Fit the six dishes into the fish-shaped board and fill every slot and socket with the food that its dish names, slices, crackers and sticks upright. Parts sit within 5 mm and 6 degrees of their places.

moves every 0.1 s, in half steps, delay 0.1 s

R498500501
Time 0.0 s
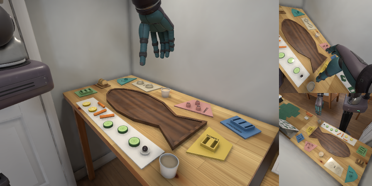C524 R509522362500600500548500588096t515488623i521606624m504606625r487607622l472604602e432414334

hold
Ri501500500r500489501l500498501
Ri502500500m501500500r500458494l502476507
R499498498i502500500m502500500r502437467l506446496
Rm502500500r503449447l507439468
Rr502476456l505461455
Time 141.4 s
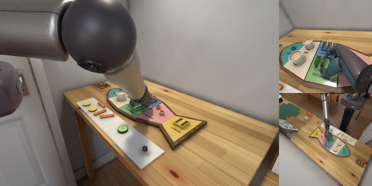C524 R496590422457573552577500564028t515517624i515576625m506544567r490541560l478541554e487503305

R494452489490500491500t500494500m500500505r500499504
R486452479479500484500m500500505r500499503l500500502
R480464467468500475500
R472478457456500465500r500500502l500500502
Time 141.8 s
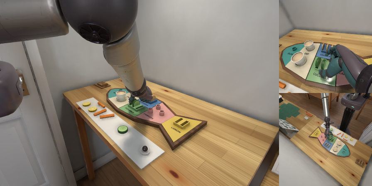C524 R495583420460578548577500564038t514510625i515583625m506544572r490540564l478540556e488490307

R468488448448500457500m500500501
R466492442444500452500l501499502e425330688
R468494439442500451500e402360699
R468494439440500451500e383394699
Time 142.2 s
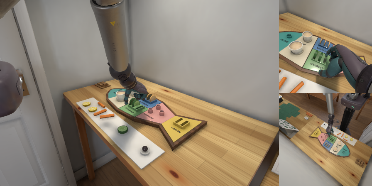C524 R490582411480595524577500564039t515509624i515584625m506544574r490540566l478540559e481459332

R468494439439500450500e372428695
R468496439439500450500e371462680
R465500438439500450500e376492664
R467502438440500451500e386518645
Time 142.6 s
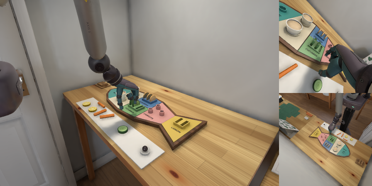C524 R486581400509599490577500564039t515509624i515584625m506544574r490540566l479540559e462444364

R467504438441500453500e399538628
R469506443444500456500e417550606
R474510450452500462500e434560589
R479522461462500471500
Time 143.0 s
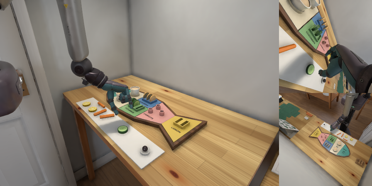C524 R482581388535584458577499564039t515509624i515584625m506544574r490540566l479539559e444448386

R485532469473500478500
R491542480483500487500
R493544488491500493500
R497532492
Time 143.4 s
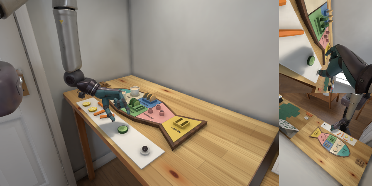C524 R479585382547568444577500564039t515509624i515584625m506544574r490540566l479539559e438460397

hold
R499504498500500500500
hold
hold
R501518497
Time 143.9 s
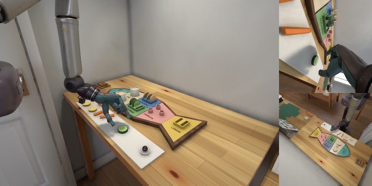C524 R479589382548567443577500564039t515509624i515584625m506544574r490540566l479539559e438465400

R502538495
R502548495
R501544497
R499530498t501504500i501495500m500500499r500500499l500500499
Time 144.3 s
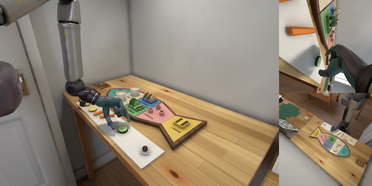C524 R479594382547567443577500564039t515509624i515584625m506544574r490540566l479539559e439470401

R499520498t500504500i500495500m500499500r499500500l500499500
Rt500511500i500488500m500500501
R501506497t500511500i500493500m500500501l500500501
Rt500509500i500495500
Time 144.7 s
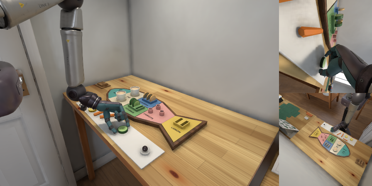C524 R479599382547567443577500564031t515514625i515577625m506543574r490540566l479539559e439475403

Rt500498500
Rt501501499i501493499m500500499r500500499l500500499
Rt501504499i501491499m500500497r501500497l501500497
Ri500494499
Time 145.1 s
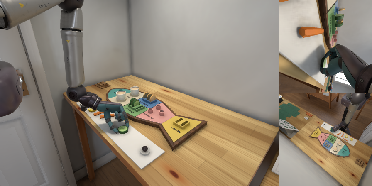C524 R480599382547567443577500564025t514518625i515574626m506543575r490540566l479539560e440475403

R499498496m500500497r500500497l501500497
R499494496m500500497r500500497
R499486498501500502500m500500497r500501498l500501498
R504470505506500504500
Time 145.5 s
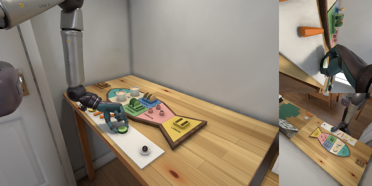C524 R479599382547567443577500564024t515518624i515572625m506544570r490540562l479539556e440475403

R508456512512500510500
R520454525525500521500
R528456537536500530500
R539460550548502538500
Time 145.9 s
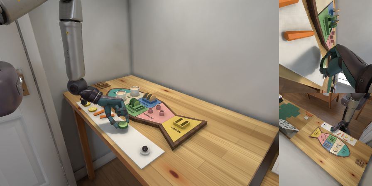C524 R481593384543573447577500564024t515518624i515572625m506543569r491541561l479540555e442465398

R544460557557502545500
R546460562561500550500t501506499m500500499r499501499e598428354
R548460563563500552500t501507499i501494499m500501498r499501498l500500499e610452333
R551462565563500552500t500508499i501493499e616482314
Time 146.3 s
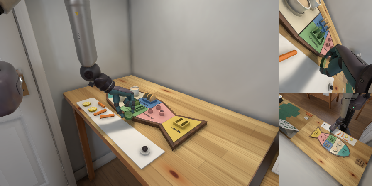C524 R487588395522594473577500563024t515518624i515572625m506543568r490541561l479540555e454450380

R551464565563500552500i501492499m500501498r500501498l500501498
R549466561562500548500m500500498r500501498
R546468556559500545500
R541476549550500537500
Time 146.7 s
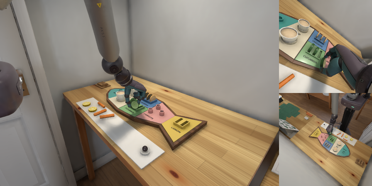C524 R494582408491599509577501564024t515519624i515571625m506545566r490542559l478541553e473450348

R533488539541500530500
R523510528529502521500
R512524517519502512500
R503524509
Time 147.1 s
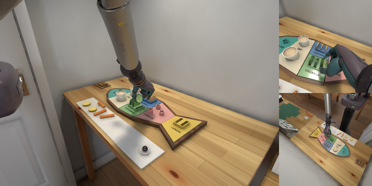C524 R499580416473591532577500564024t515519624i515571625m507544565r490542558l478541553e485466324

R499512504505500502500
hold
R497500499
hold
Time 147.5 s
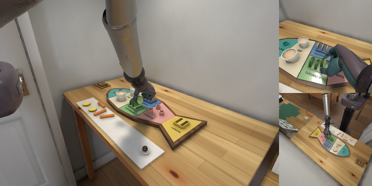C524 R500582418470588536577500563024t515519624i515571625m507544565r490542558l478541553e487474320

R499502498
R497512499
R497522499
R497526499
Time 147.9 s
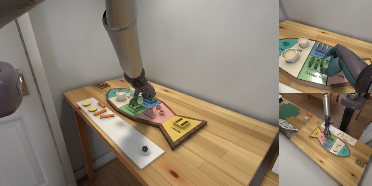C524 R500583418470588537577500563024t515519624i515571625m507544565r490542558l478541553e487474320

R498522501
R494514502
R493506505
R494506502506500504500
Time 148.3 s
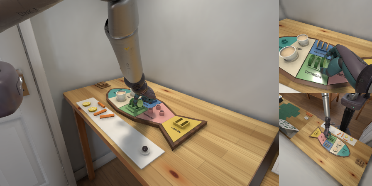C524 R500587418470588537577500563024t515519624i515571625m507544565r490542558l478541553e488478320

R499510496512500510500
R505512490519500517500
R508512487521500518500
R508514487521500518500
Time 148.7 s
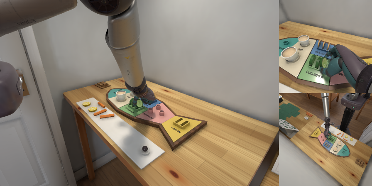C524 R499588418466584541577500564024t515519624i515571625m507544565r490542558l478541553e489486314

R509514490521500516500
R506512494515500512500
Rt500505499i501495499
Rt500504500m500500501r500500501l500499501
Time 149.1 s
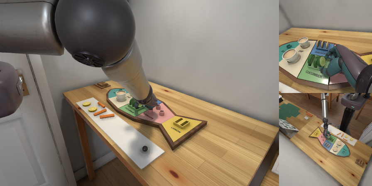C524 R501591417458575551577500564021t515521624i515569625m507544565r490542558l478541553e487502302

Rm500500502
Ri500498500r500499502l501499502
R496498499t501502500m500500502
Ri500497500
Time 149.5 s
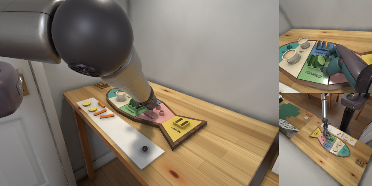C524 R501591417457574552577500564016t515524624i516566625m507544567r490542559l478540554e486503301

Rt501501500i500499500r500500501
Rt500493501i500508501m500499503r500500502l500500502
Rt500486501i500517501m500499505r500501503l501498503
Rt500484500i500519500m500500505r500501503
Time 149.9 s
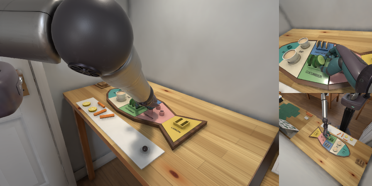C524 R501591417457574552577500564017t515523624i515567625m507544568r490541561l479540555e486503301

Rm500500504r500500502l500499502
Rr500500502
Rr500499501l500500501
Rr500499501l500501501
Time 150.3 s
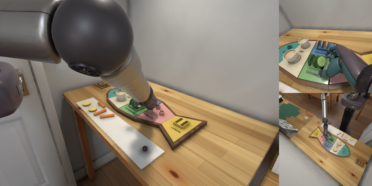C524 R500591417457574551577500564042t515508624i515586625m507543574r490542564l479538558e486503301

Rr500499501
hold
Rr500499501
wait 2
R494498502494504494500
R491496505485506486500
R488492508473510478500
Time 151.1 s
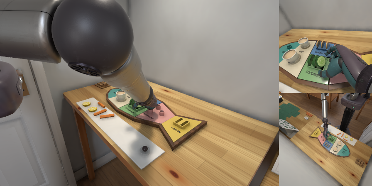C524 R501591417458575551578500563043t515507624i515586625m507543574r490540566l479539559e486502301

R485490512463514473500i500499500
R484488514454516468500t500505500i500494500m500500499r500500499
R485486516449518465500t500502500i500498500m500501500r500501500e450332735
R488486515449518465500t500504500i500495500r500500499
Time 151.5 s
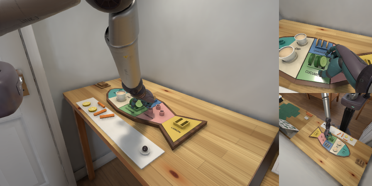C524 R499591418473589537582501558041t515508624i515585625m507543574r490540566l479539559e488478324

R490486512453518470500t500499500i500502500m500500501r500500501
R491488510461514476500
R493490509471512483500t500502500i500499500
R495494504481506490500t500504500i500494500m500500499r500500499
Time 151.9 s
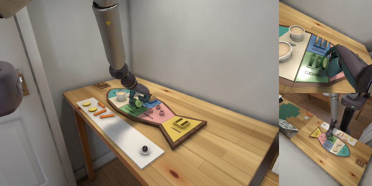C524 R498589420493599513587500549039t515510624i515584625m507544574r490540566l479539559e474458360

Rt500503500i500498500m499500500r500500499
Rt500504500i500496500m500500499
Rt500504500i500496500m500500501
Rt500510500
